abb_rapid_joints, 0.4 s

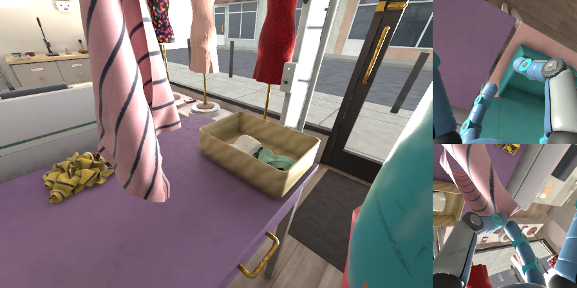R joints 96 62 -50 111 88 -105 93, 456 -212 1365, 49 -3 -87, 80 -39 47, 0, tips 0 -5 122, 96 0 108, 0 9 122, -96 0 108. L joints 72 71 -43 142 109 -101 67, 276 240 1201, 1 1 -100, -93 36 -1, 30, tips 0 22 123, 95 0 110, 0 -21 123, -93 0 111. Torso joints 590. Base. Head -48 32. Camera 136 -67 1206, 57 -63 -53, -74 -67 0
T_ROB_R: MoveAbsJ [96.2,61.8,-49.8,111.4,88.0,-105.2,92.5], vmax, fine, tool0;
T_ROB_R: g_MoveTo 0.4;
T_ROB_R: Set_thumb [0.0,-4.9,121.6];
T_ROB_R: Set_index [96.5,0.0,108.3];
T_ROB_R: Set_middle [0.0,8.8,122.0];
T_ROB_R: Set_ring [-96.2,0.0,108.3];
T_ROB_L: MoveAbsJ [71.9,70.8,-43.1,141.6,109.1,-101.0,67.3], vmax, fine, tool0;
T_ROB_L: g_MoveTo 29.7;
T_ROB_L: Set_thumb [0.0,21.7,123.2];
T_ROB_L: Set_index [95.0,0.0,109.7];
T_ROB_L: Set_middle [0.0,-21.3,123.1];
T_ROB_L: Set_ring [-93.1,0.0,111.3];
Set_torso [590.2];
Set_base [0.0,0.0,0.0];
Set_head [-48.0,32.0];

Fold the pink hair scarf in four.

T_ROB_R: MoveAbsJ [96.9,58.8,-50.5,108.9,87.0,-104.6,91.0], vmax, fine, tool0;
T_ROB_R: g_MoveTo 0.0;
T_ROB_R: Set_thumb [0.0,2.1,117.3];
T_ROB_R: Set_index [96.7,0.0,108.6];
T_ROB_R: Set_middle [0.0,-1.6,116.6];
T_ROB_R: Set_ring [-96.5,0.0,108.1];
T_ROB_L: MoveAbsJ [71.9,71.2,-42.8,142.3,109.6,-100.8,68.2], vmax, fine, tool0;
T_ROB_L: Set_index [96.5,0.0,108.2];
T_ROB_L: Set_middle [0.0,-21.4,123.2];
T_ROB_L: Set_ring [-96.0,0.0,108.5];
Set_base [0.5,2.0,-2.0];
Set_head [-48.0,31.9];
